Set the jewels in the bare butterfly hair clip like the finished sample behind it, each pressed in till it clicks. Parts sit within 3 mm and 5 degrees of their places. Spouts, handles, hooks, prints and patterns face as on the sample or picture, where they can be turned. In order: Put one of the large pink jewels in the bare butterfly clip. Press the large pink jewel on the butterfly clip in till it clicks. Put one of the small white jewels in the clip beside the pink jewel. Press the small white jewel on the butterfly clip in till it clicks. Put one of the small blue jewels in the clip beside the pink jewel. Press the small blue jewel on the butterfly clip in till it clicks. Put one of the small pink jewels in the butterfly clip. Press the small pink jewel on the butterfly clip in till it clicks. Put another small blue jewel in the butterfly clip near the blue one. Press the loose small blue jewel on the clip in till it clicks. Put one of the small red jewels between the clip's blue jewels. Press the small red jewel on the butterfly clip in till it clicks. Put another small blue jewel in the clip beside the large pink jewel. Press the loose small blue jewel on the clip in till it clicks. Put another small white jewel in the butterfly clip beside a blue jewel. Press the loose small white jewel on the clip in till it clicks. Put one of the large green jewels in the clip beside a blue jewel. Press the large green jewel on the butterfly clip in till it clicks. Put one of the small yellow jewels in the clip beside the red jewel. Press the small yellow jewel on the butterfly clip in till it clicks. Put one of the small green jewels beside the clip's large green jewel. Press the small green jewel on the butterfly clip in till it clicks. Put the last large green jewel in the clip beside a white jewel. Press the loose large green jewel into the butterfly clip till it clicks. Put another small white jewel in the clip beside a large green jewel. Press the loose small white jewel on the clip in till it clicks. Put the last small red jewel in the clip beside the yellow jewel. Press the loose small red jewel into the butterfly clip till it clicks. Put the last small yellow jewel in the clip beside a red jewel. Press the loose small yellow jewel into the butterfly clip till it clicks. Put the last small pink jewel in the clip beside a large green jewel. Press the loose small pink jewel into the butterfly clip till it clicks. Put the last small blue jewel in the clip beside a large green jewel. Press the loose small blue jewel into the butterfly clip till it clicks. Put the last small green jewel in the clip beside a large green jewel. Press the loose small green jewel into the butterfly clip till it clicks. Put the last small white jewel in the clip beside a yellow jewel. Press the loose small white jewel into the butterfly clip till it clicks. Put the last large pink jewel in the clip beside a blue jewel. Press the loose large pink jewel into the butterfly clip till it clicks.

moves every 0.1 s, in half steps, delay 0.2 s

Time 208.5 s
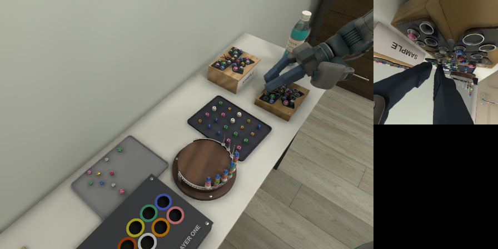C551 R560627389416551482522501402010e611519342

R498516497
R498516497
hold
hold
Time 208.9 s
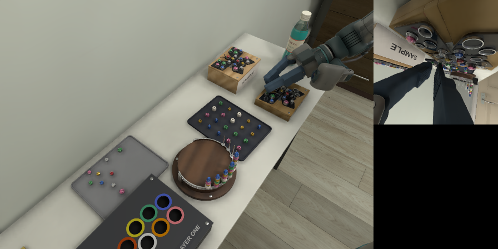C551 R560627389416550481522501402010e611520343

R501502497501500497504
R501490497
R501482497
R497476495502502499500
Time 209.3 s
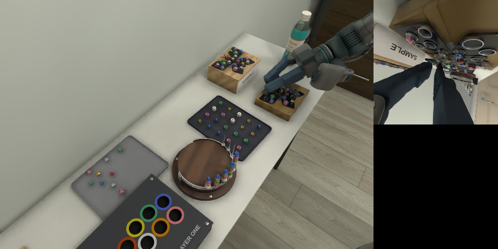C551 R560627389416550481522501402010e611520343

R478482488501504497500
R454488482502506496500
R425494473503510493500
R406494467502514492500
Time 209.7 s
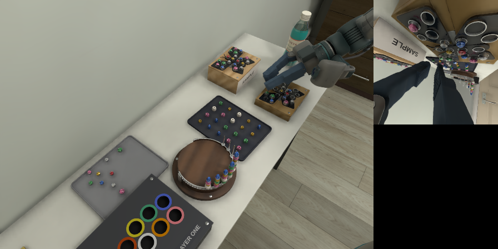C551 R558624388416552483520500402014e610516341

R395496462501516490500
R395498462502518492500
R395498462502518492500
R397496461502516492500
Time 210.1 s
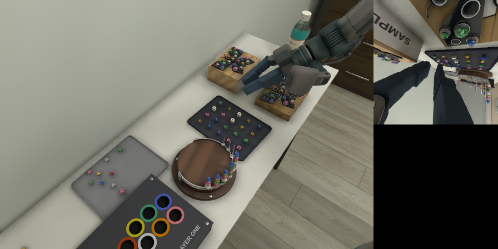C551 R540624382418557491512500401014e598507337

R397496461501516490500
R398496460499516491500
R400496459499516491500
R402498457500516493500
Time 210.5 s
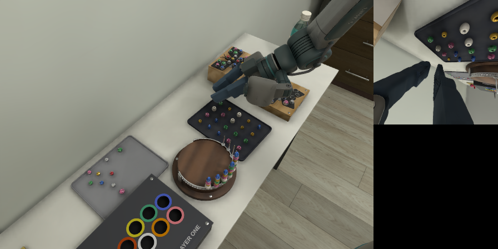C551 R521624376421561500501501400014e582500330

R403498456500516493500
R405498455499516491500
R405496455499516491500
R407496454499516491500
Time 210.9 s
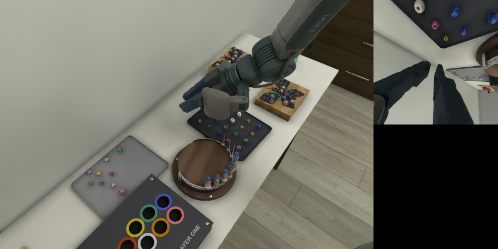C551 R497624366426567509488500401014e566497321

R408500453499516491500
R410504455499516491500
R411512454497516492500
R415520456498516494500
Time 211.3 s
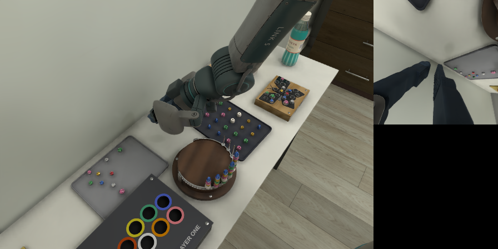C551 R478625357433572517476500403014e552495311

R427522460498514494500
R442520467498510494500
R460512476499506496500
R477508484499504498500
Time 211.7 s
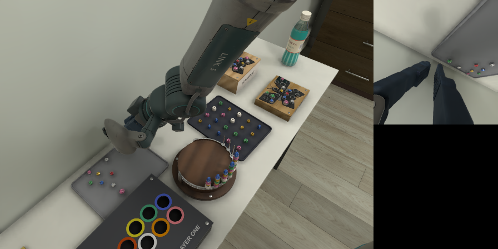C551 R460629348439576523465500406014e539499302

R490502492
hold
hold
hold
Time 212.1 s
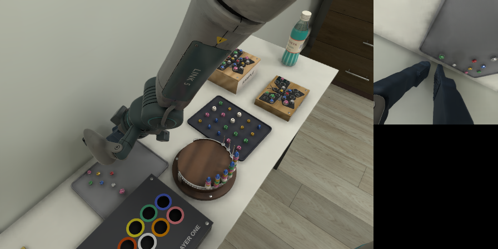C551 R454631345442578524462500408014e535501299

R502504499
R501512502
R501516502503502501500
R502512499
hold
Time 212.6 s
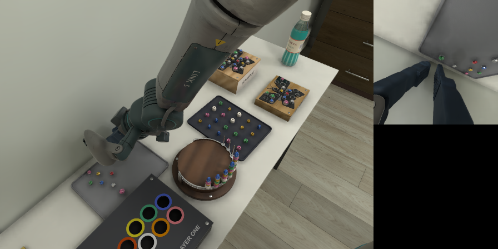C551 R454633345441577524462500407014e534503299

R502500499
R505498497
R511498495
R516496492
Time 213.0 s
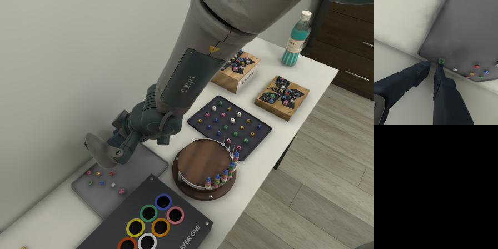C551 R454635345442577525461501408014e533504299

R518496491
R518498491
R514498493
R507494496
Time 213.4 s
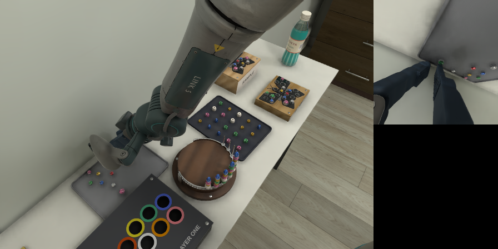C551 R456635344441577525461501408014e534503299

R501488497
R486482490500498500500
R472482483
R454490471500498500500
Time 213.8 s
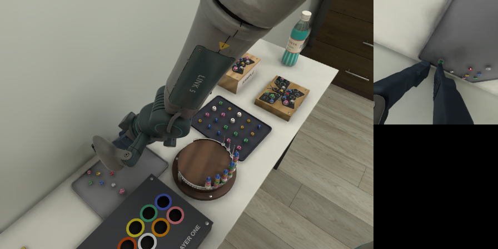C551 R458634343441577525461501408014e535501299

R445496465500498500500
R461498473500498500500
hold
hold
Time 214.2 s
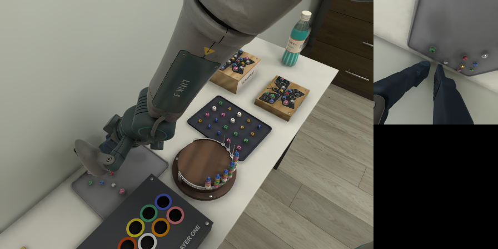C551 R451632339441577524462501407014e531502295

hold
hold
hold
R499506498
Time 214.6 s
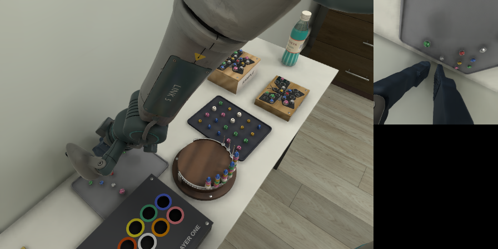C551 R447632337441577524463501407014e531502294

R497512499
R497512499
R499506498
R499504498
R502502499
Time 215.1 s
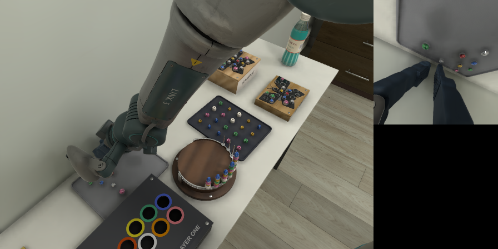C551 R447634337441577524463501407014e530504294

R503498498
R507498496
R513498494
R519498492
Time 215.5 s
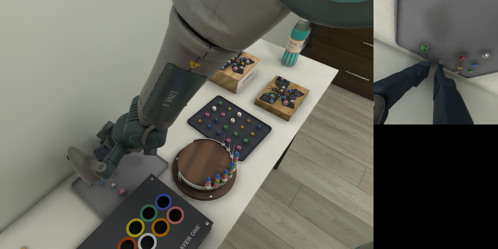C551 R447635337441577524463501407014e529505295

R521498491
R521498491
R516500492
R511498495
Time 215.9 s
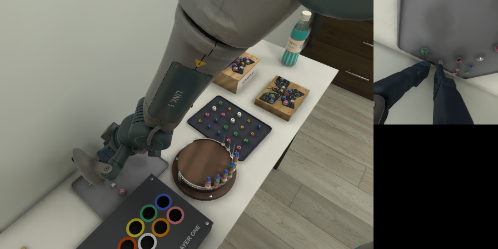C551 R450635336441577524463501407014e530503295

R505494497
R503488498
R502480499500498500500
R502478499499494503500
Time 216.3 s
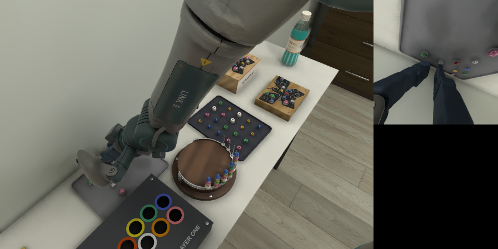C551 R452635335441577524463501407014e531502294

R503480501500488507500
R507484503501482512500
R509490503500474514500
R511494502499470517500
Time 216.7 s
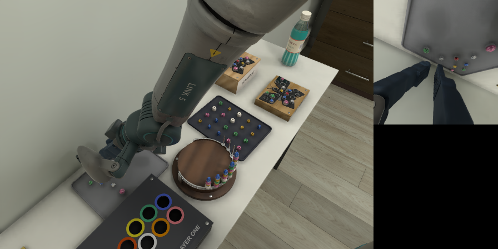C551 R452631335438576521467500406014e533500295

R513498501498468518500
R514496503495468518500
R514496503495468518500
R514496503495468518500
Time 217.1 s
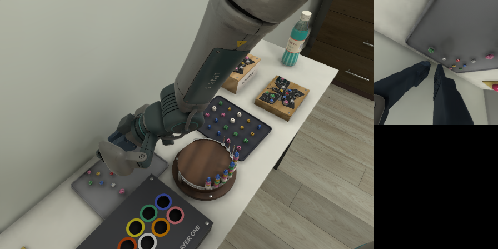C551 R454630336427568508487497401014e537502303

R516498502494468516500
R514496503494468516500
R511498502493472514500
R508500502493478512500
